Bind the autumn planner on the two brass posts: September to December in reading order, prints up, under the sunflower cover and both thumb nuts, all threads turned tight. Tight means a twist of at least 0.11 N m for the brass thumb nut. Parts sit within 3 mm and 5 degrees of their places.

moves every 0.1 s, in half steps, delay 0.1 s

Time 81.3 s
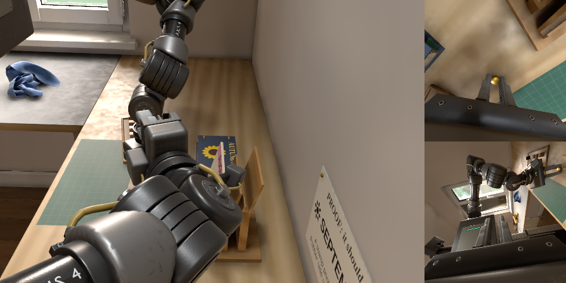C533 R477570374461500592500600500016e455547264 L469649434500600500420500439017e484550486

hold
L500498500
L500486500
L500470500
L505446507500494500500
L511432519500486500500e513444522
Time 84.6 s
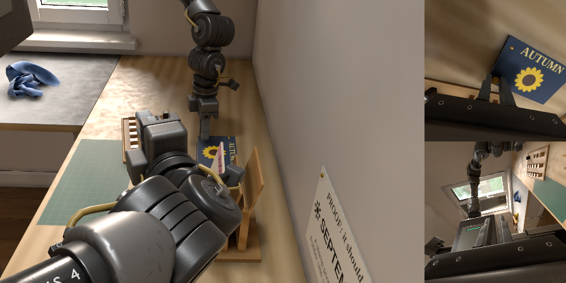C533 R477570374461500592500600500016e455548264 L500642479500600500511500401017e471536519

L502500500500616500500
L502500500500616500500
L500500500500616500500e513478490
L500500500500616500500e509486493
L500500500500618500500
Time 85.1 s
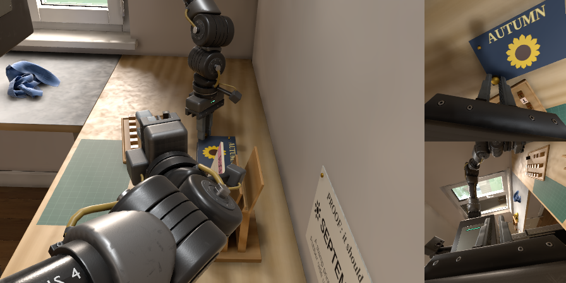C533 R477570374461500592500600500016e455547264 L500642479500600500426500433017e474531517

L500500500500618500500e502500498
L500500500500618500500e500502500
L500500500500616500500
L500500500500618500500e500502500
L500500500500618500500
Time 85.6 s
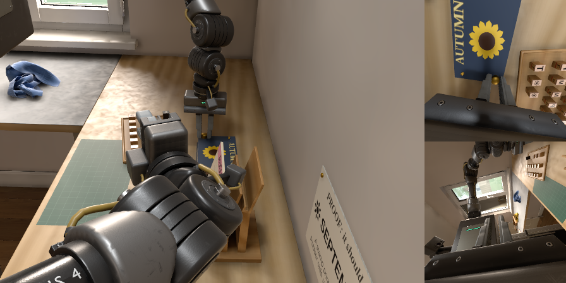C533 R477570374461500592500600500016e455548264 L500642479500600500403500525017e475531517

L500500500500618500500e496506503
L500500500500618500500
L500500500500618500500e500502500
L500500500500618500500e502500498
L500500500500618500500e498502502
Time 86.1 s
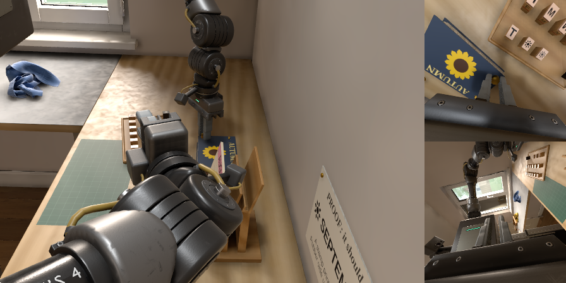C533 R477571374461500592500600500016e455548264 L500642479500600500467500594017e474531517

L500500500500618500500e500500500
L500500500500618500500
L500500500500618500500e500500500
L500500500500618500500
L500500500500618500500e496508503
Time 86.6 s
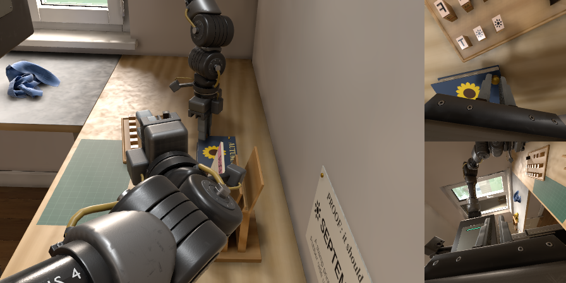C533 R477570374461500592500600500016e455548264 L500642479500600500561500580017e475531517

L500500500500616500500
L500500500500618500500e496508503
L500500500500618500500
L500500500500614500500
L500500500500600500500
